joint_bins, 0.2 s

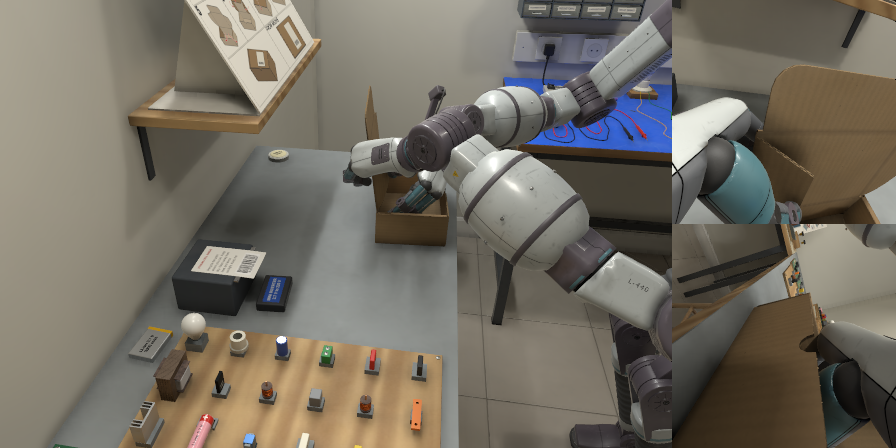R joints 39 32 -42 105 59 -38 -73, 668 3 823, 66 21 -72, -10 98 19, 15, tips 19 43 152, 29 80 156, 6 76 155. L joints 43 30 -29 108 47 -61 57, 708 42 942, -3 -71 -70, -99 -6 11, 30, tips 21 -33 152, 30 -81 153, 6 -85 154. Torso joints 514. Base. Camera 626 1035 1467, 14 -82 -55, -99 -17 -1

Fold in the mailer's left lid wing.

128 128 128 128 128 128 128 50 129 127 129 128 127 128 128 128 128 130 126 127 125 128 128 127 0 129 118 125 129 136 126 128 132 127 128 128 128 128
